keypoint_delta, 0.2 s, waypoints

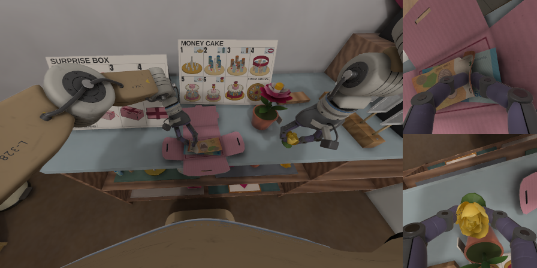R 287 351 242, 1 99 14, -96 -3 26, 16, tips 0 -16 145, 0 16 146. L -44 475 307, 38 81 -45, -85 50 18, 0, tips 0 7 144, 0 -8 146. Base. Head -3 53. Camera 1336, 0 80 60, 100 0 0

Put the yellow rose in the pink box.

R500500500486500504514501497t500503499i500494498 L503497500454523509529486493t500524502i500478500 B500500500
